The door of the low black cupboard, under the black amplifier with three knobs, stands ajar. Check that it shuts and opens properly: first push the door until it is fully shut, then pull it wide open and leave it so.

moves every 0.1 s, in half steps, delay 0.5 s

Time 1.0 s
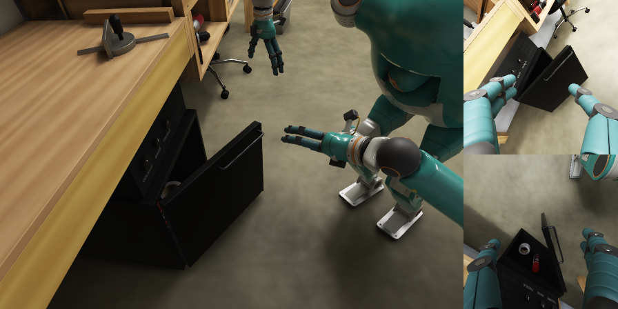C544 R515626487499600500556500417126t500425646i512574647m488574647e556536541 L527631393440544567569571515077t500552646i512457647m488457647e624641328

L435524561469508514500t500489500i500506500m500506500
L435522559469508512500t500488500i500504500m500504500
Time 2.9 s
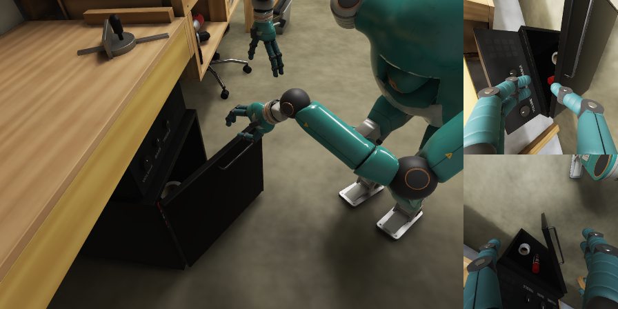C544 R515631487500600500556500417126t500425646i512574647m488574647e556538540 L491650425436563544548577459031t500525646i512476647m488476647e584634356

R498538500e498576516 L500538500e492552501
R496540499502500498500e493568509 L500538500e492552503
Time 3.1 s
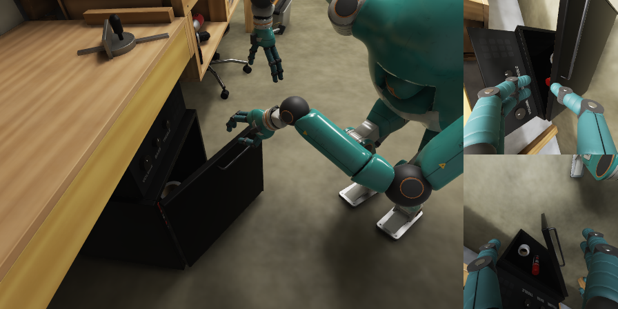C544 R515636487500600500556500417126t500425646i512574647m488574647e556544540 L491655425436563544548577459031t500525646i512476647m488476647e584642356

R496542499e490554499 L500536500e492552503
R496542497502500498500e491544495 L500534500e492548503
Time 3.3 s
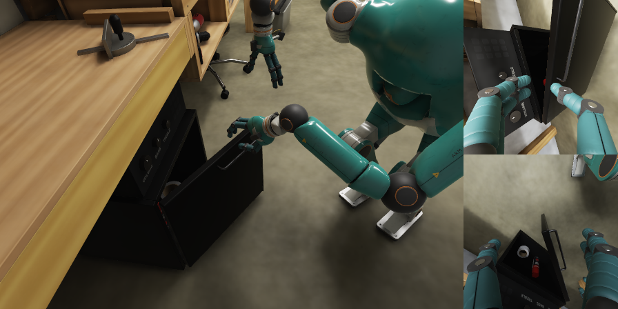C544 R515642487500600500556500417126t500425646i512574647m488574647e556553542 L491661425436563544548577459031t500525646i512476647m488476647e583648357

R496540497502500498500e489538493 L500534502e494546503
R494536497e491534493 L498534500e494544503
